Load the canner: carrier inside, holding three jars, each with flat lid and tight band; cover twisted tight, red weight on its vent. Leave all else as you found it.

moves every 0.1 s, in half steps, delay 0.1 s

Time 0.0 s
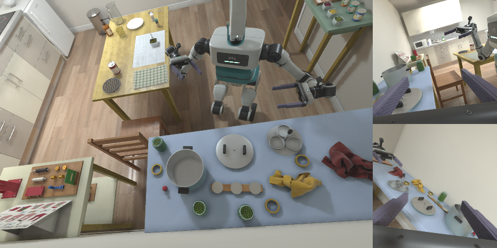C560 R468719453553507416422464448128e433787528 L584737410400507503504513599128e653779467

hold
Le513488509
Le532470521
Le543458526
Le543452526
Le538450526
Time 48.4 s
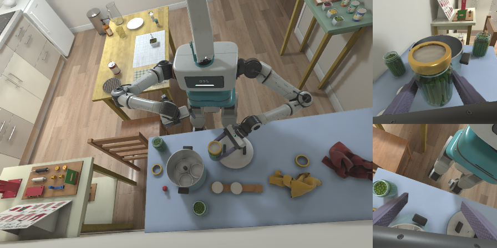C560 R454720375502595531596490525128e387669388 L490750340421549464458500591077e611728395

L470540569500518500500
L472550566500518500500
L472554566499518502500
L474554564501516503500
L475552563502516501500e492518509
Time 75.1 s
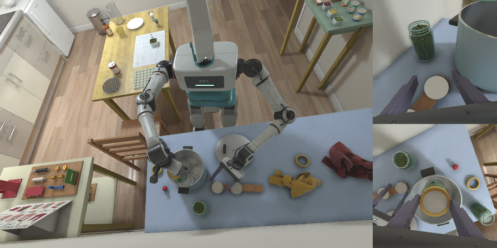C560 R446720306500600501413500550072e421669374 L491777295438560450437500578083e590735378

hold
hold
R501500503
R502506504
R499516504
R501526503500502500500
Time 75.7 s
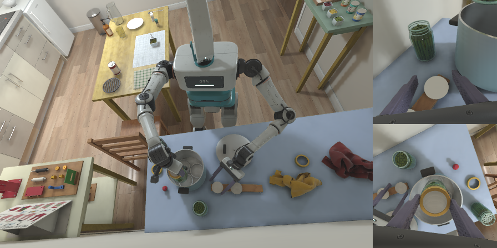C560 R446722306500600501413500550072e419670375 L491777295438560450437500578083e590735378

R501538503
R501544503
R499554502
R502562501
R499566502500500500500
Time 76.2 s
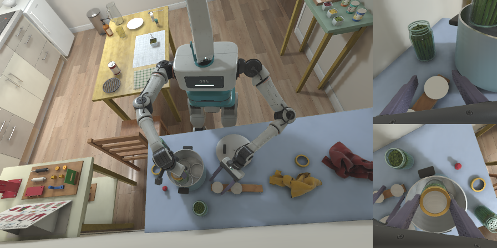C560 R446737307500600501414500551072e414676374 L491777295438560450437500578083e590735378

R502564501
R499558502
R502550501
R500538500e498512499
R502528501
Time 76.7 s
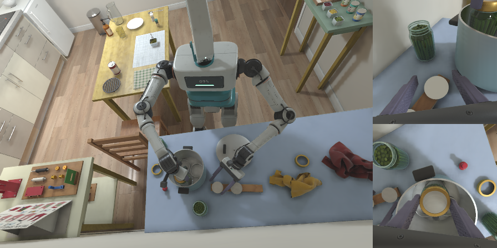C560 R446753307500600501414500550072e411683373 L491777295438560450437500577083e590735378

R502518501
R501516503
R499514502
R500512500
R500508500
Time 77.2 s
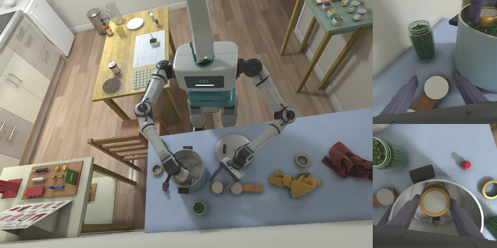C560 R446759307500600501414500550072e411686373 L491777295438560450437500578083e590735378

R500504500
hold
hold
L500500500
hold
R502502501500500500514
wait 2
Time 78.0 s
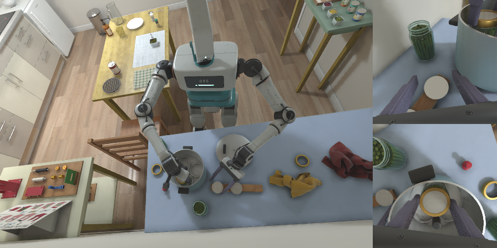C560 R446760307500600500414500550072e411687373 L491777295438560450437500578083e590735378

hold
hold
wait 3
R497500501
hold
hold
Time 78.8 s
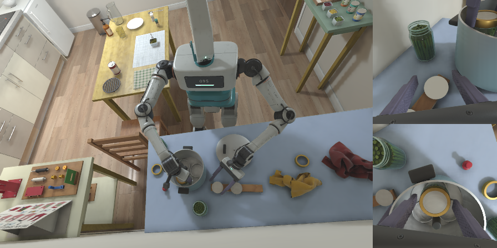C560 R446760307500600500414500550086e411687373 L491777295438560450437500578083e590735378

hold
L500506500
L500514500
L498524499
L499530497
L500526500
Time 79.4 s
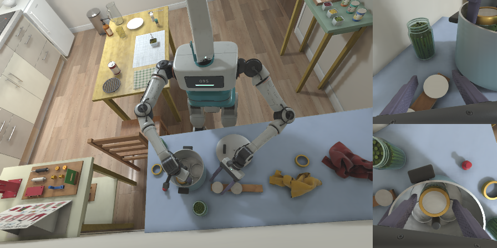C560 R446760307500600500414500550086e411687373 L491781295438560450437500578083e589737378

L500520500500498500500
hold
hold
hold
L500500500500500500476
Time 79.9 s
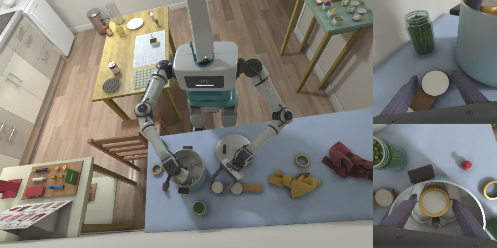C560 R446760307500600500414500550086e411687373 L491784295438560449436500577083e588738379

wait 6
L500500500500500500494
hold
hold
R500490500 L500490500
R500478500 L498476499
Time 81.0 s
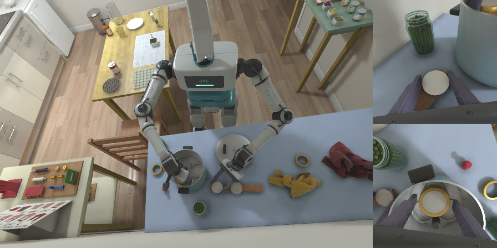C560 R446760307500600500414500550086e411686373 L491784295438560449436499577064e588738379

R500460500500498500500 L492450490
R497448501500494500508 L486430481
R491452503500486500500 L477416473
R484466506500478500500 L471408468e476462457
R480476508500470500500 L470404463
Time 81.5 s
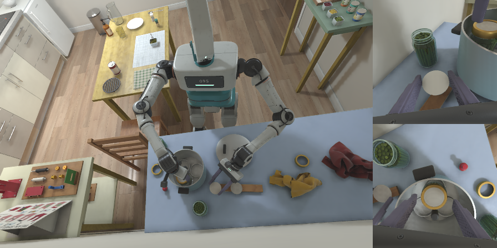C560 R445750307500600500411500546093e410682374 L488770291438560449436500577064e586734374

R476482510500464500500 L468408462
R474484509500462500500 L466426458
R474486509500462500500 L460452452
R474486509502462501500 L453486441
R473486511502462501500 L448514438
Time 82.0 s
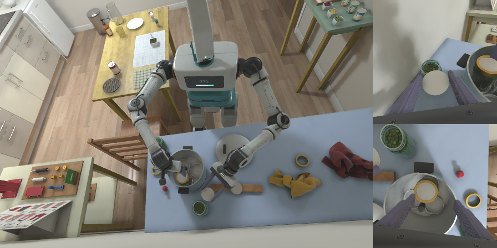C560 R438744310500600500401500511094e403679377 L477748278438560450437499577064e571722361

R473488511500464500500 L459524450
R473490511500464500500 L474520468
R473492511500462500500 L490512483
R473496511500462500500
R471500511500462500500
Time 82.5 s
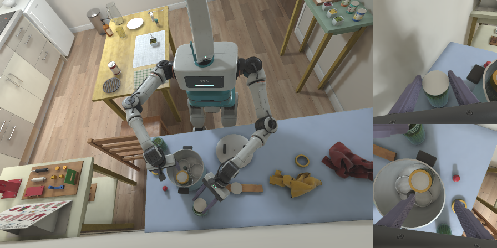C560 R431741313500600500403500475094e396678380 L469752269438560449436499577064e560721358

R471500511500462500500 L500500500
R471500511500462500500
R471500511500464500500
R471502511502464501500
R472500513502462501500
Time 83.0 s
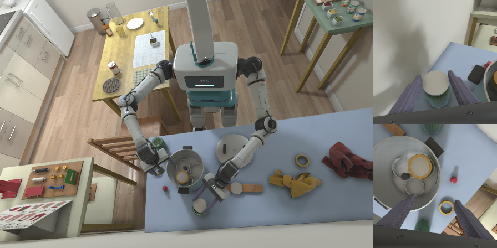C560 R423741316500600500418500442094e389679384 L469752269438560449436500577064e560721358

R473500511500462500500
R472500510500462500500
R471500511500462500500
R471500511500462500500
R471500511500462500500e481498514
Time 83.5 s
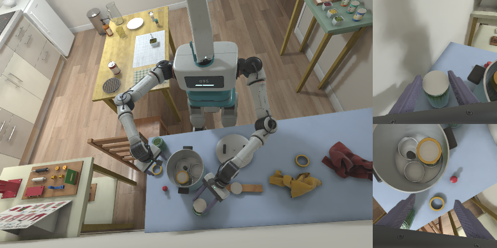C560 R416741319500600500441500419094e385680387 L469752269438560449436499577064e560721358

R473502511502464501500e485494514
R476508510500464500500
R480514508500462500500
R484520506500462500500
R489526505500462500500
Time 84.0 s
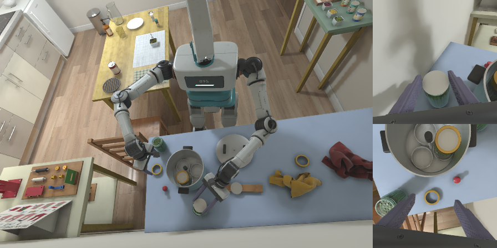C560 R408744322500600500477500403094e379681391 L469752269438560449436500577064e560721358

R491528503500462500500
R491530503502462501500
R491530503502462501500
R491530503500464500500
R491530503500464500500
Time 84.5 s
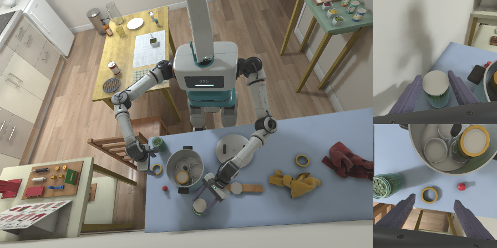C560 R406751323499600500510500400094e378684392 L469752269438560449436500577064e560721358

R489528505500462500500
R489528505500462500500
R491528503500462500500
R491530503500462500500
R491530503500462500500
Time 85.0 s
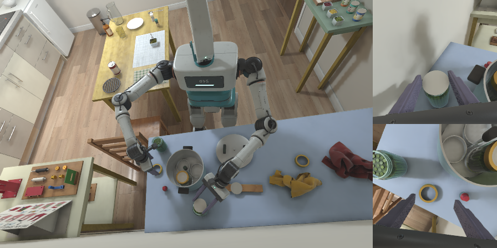C560 R403759324500600500548500412094e376689394 L469752269438560449436500577064e560721358

R491530503500462500500
R491530506500464500500
R489528505500464500500
R491528503500462500500
R491530503500462500500
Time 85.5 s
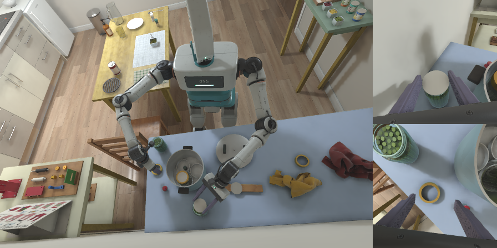C560 R401767325500600500573500432094e374692395 L469752269438560449436500577064e560721358

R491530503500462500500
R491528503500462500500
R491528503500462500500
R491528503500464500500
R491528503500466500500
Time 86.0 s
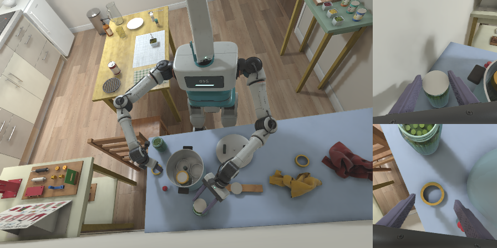C560 R398776326500600500594500466094e374696396 L469752269438560449436500577064e560721358

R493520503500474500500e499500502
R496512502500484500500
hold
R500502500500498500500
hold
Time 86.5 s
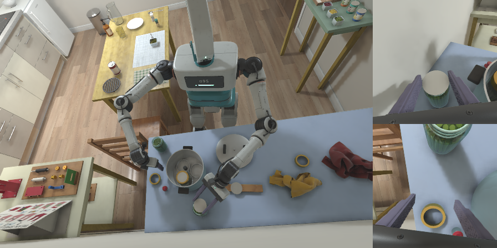C560 R397780327500600500598500482094e373697396 L469752269438560449436500577064e560721358

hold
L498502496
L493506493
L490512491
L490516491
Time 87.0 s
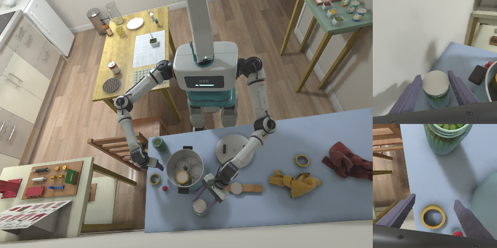C560 R397780327500600500598500483094e373697396 L467754267438560449436499577064e558721358

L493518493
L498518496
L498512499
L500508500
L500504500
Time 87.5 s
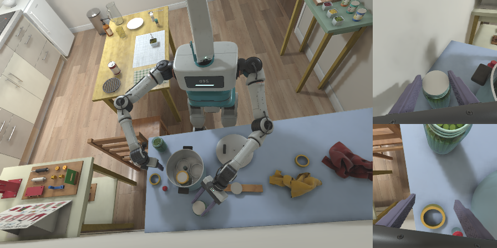C560 R397780327500600500598500483094e373697396 L466757266438560449436500577064e556722358

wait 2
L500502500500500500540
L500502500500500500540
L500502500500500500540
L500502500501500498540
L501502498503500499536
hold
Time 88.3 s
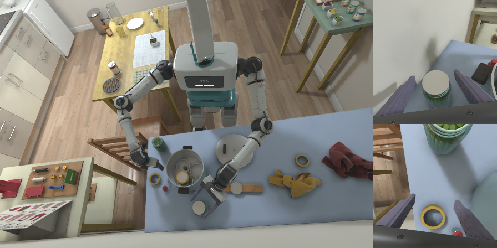C560 R397780327500600500598500483094e373697396 L466758266439561449436500577105e556722358

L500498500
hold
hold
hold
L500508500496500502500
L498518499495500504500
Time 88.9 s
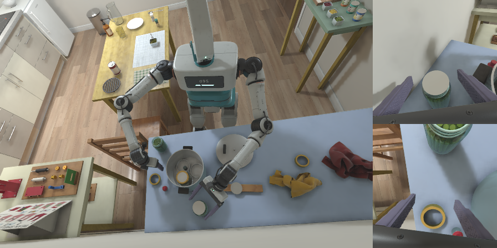C560 R397780327500600500598500483094e373697396 L466758266438560449436499577108e556723359

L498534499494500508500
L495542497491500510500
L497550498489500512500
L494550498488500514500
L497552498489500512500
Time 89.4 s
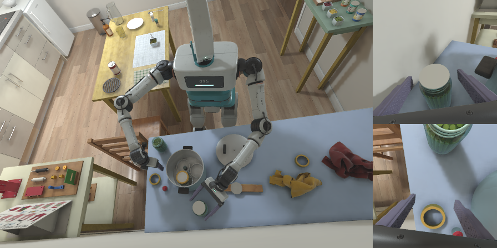C560 R397780327500600500598500483094e373697396 L466768266433551445436500577108e556732363

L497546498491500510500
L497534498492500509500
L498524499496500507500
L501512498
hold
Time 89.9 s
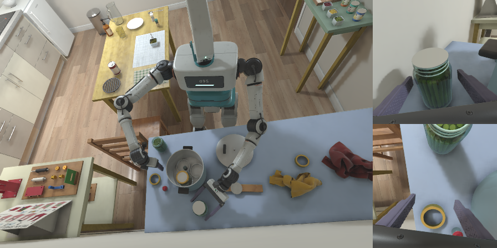C560 R397780327500600500598500483094e373697396 L465778265429541442436499577108e552738367

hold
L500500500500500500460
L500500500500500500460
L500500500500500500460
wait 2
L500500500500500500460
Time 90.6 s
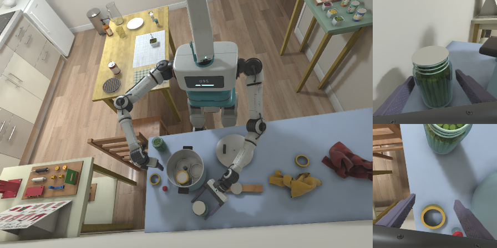C560 R397780327500600500598500483094e373697396 L465778265429541442436500577089e552738367

L500500500500500500490
L500500500500500500490
L500500500500500500490
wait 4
R497500486 L500490500
R497500469 L502478504
R496500449 L508454510499502502500
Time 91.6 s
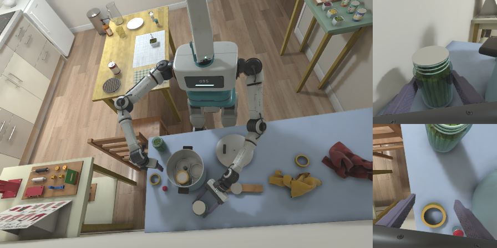C560 R396780323500600500598500483094e376697394 L465777265430542442436500577077e554738366

R493498435 L517434518499504502500
R494498445 L526428532499506502500
R497500462 L534424540499508502500
R497500479 L536424546499510502500
L536422546499510502500
